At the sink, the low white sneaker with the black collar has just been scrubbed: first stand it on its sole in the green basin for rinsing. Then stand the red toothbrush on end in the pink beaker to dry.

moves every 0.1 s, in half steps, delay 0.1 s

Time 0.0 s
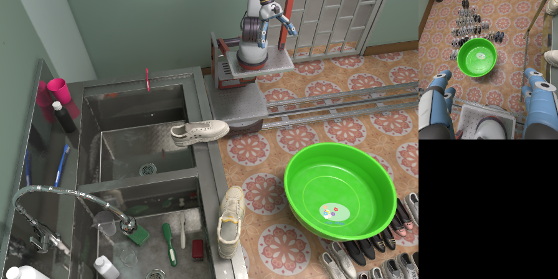C554 R566727551531584455408515464126t518426647i518574647m482574647r482426647e558674673

hold
R500500497
R502496490497500497500
R506492476495502494500
R512488458491506489500
R514482440487508485500
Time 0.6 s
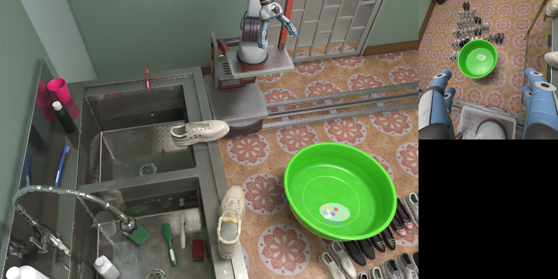C554 R567726548533582453408516464126t518426647i518574647m482574647r482426647e557672670

R513476423482512482500
R508472408479516479500
R502470395476522476500
R492470383475528474500
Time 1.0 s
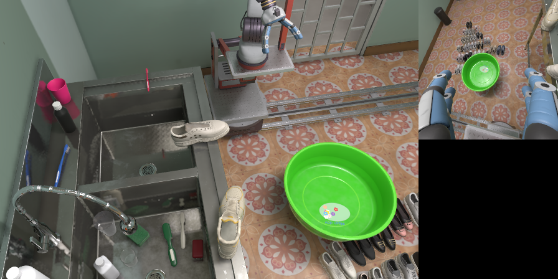C554 R569721534537573443408523469126t518426647i518574647m482574647r482426647e556669664

R477470372475534474500
R459476366477542473500
R438486366478550474500
R418502370482556476500
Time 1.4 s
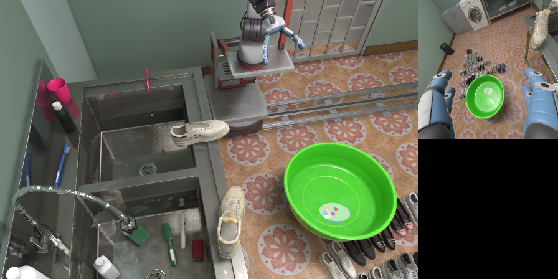C554 R565715509534556425408536485126t518426647i518574647m482574647r482426647e555663649

R399522379487562479500
R383540392496568483500
R372558412502572487500
R368574432509574489500
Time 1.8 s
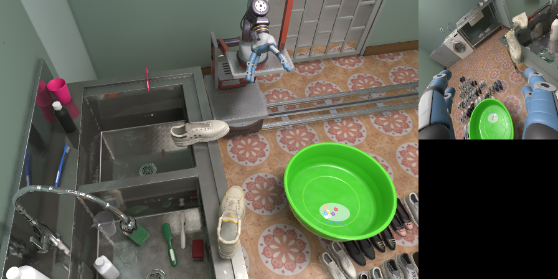C554 R546718484508546411415549517126t518426647i518574647m482574647r482426647e553659628

R369586455516572494500
R377594477524570498500
R391598496531566500500
R411596510535558501500
